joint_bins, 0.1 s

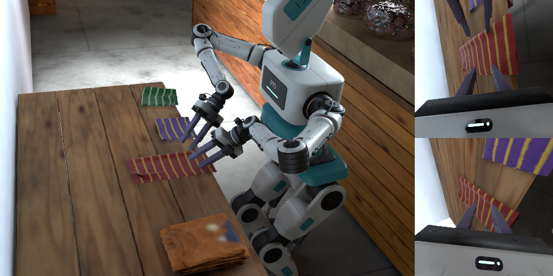R joints 105 37 -120 136 -150 61 24, 456 -51 850, 66 34 -67, -71 -1 -70, 46. L joints 93 44 -108 138 -150 67 13, 454 70 849, 67 -31 -67, -71 0 -70, 46. Torso joints 261. Base. Camera 914 1445 1864, -29 -80 -53, -95 30 6

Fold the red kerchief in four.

128 128 128 127 128 128 128 91 128 128 128 127 128 127 128 91 128 110 128 128
